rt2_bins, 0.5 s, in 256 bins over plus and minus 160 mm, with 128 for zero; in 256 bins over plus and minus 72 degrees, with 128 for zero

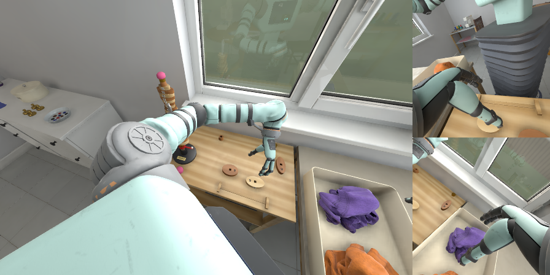R 462 -199 303, -10 18 -98, 87 50 0, 77, tips 12 -5 105, 18 84 105, 4 84 105. L 372 151 186, -40 17 -90, 39 92 0, 76, tips 13 5 105, 18 -84 105, 3 -84 105. Base. Head 51 49. Camera 73 60 678, 37 51 -78, 77 -63 -5

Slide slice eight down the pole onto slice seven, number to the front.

0 128 128 128 128 128 128 12 128 128 128 128 128 128 128 128 128 111 183 42 131 136 81 14 128 128 128 128 128 128 128 128 128 128 128 128 128 128
